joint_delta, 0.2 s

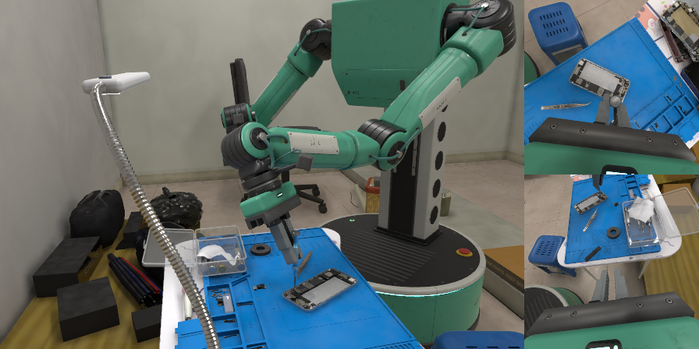R joints 19 37 -33 117 -126 65 -14, 538 -123 102, 37 59 -72, 84 -54 0, 11. L joints 46 -17 2 54 -40 -108 102, 711 163 75, -6 45 -89, 98 18 2, 9. Torso joints 388. Camera 1198 578 410, -68 -68 -28, -70 71 -3

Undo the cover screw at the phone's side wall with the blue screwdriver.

R500500500501500500501500 L492502489524504497461492
